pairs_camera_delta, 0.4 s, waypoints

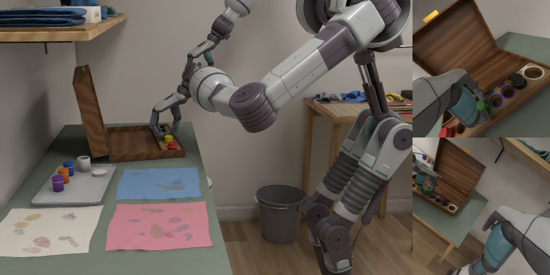R -33 -285 2146, 1 96 29, -98 6 -18, 62, tips 21 2 153, 21 114 155, 8 55 93. L -156 -20 1810, 0 96 29, 99 -4 13, 23, tips 21 -35 153, 30 -78 154, 6 -79 154. Base. Camera 553, 0 -96 -29

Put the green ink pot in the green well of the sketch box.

R: position x=-1 y=+0 z=+0 grip=+1 thumb thumb_x=+0 thumb_y=-1 thumb_z=+0 index index_x=+0 index_y=+1 index_z=+0 middle middle_x=+0 middle_y=+0 middle_z=+0 | L: position x=+0 y=+0 z=+0 rotation rx=+0.0 ry=+0.0 rz=-0.1 grip=+3 thumb thumb_x=+0 thumb_y=+2 thumb_z=+0 index index_x=+0 index_y=-1 index_z=+0 middle middle_x=+0 middle_y=-1 middle_z=+0
